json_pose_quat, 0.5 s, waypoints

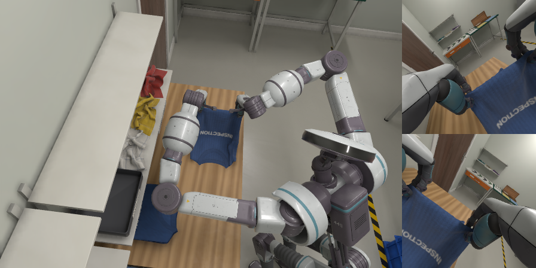R 665 -18 987, 8 -5 -100, 82 -56 9, 3, tips 23 50 151, 30 74 154, 6 73 153. L 798 141 989, 6 -6 -100, -71 70 -9, 2, tips 23 -50 151, 29 -73 154, 5 -72 154. Base. Camera -4 791 2194, 45 -38 -81, -57 -82 7
{"right": {"position": [0.665, -0.018, 0.987], "rotation": [0.040, 0.884, 0.465, 0.024], "gripper": 0.003, "thumb": [0.023, 0.050, 0.151], "index": [0.030, 0.074, 0.154], "middle": [0.006, 0.073, 0.153]}, "left": {"position": [0.798, 0.141, 0.989], "rotation": [0.018, -0.386, 0.921, -0.041], "gripper": 0.002, "thumb": [0.023, -0.050, 0.151], "index": [0.029, -0.073, 0.154], "middle": [0.005, -0.072, 0.154]}, "base": [0.000, 0.000, 0.000]}

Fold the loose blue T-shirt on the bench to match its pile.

{"right": {"position": [0.664, -0.017, 0.990], "gripper": 0.000, "thumb": [0.024, 0.068, 0.144], "index": [0.030, 0.060, 0.149], "middle": [0.006, 0.067, 0.151]}, "left": {"position": [0.796, 0.140, 0.990], "gripper": 0.000, "thumb": [0.024, -0.068, 0.144], "index": [0.030, -0.058, 0.149], "middle": [0.006, -0.065, 0.150]}}
